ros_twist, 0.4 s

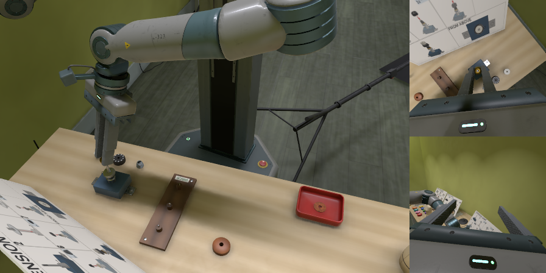R 520 -172 1388, 69 72 -7, 72 -69 0, 128. L 626 15 911, 30 -12 -95, -38 -93 0, 21. Camera 989 467 1463, -64 -34 -69, -45 89 -2

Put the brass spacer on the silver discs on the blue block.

right_twist: {linear: {x: 0.000, y: 0.000, z: 0.000}, angular: {x: 0.00, y: 0.00, z: 0.00}}
right_gripper: {position: 0.128}
left_twist: {linear: {x: 0.001, y: 0.000, z: -0.070}, angular: {x: 0.00, y: 0.00, z: 0.00}}
left_gripper: {position: 0.011}
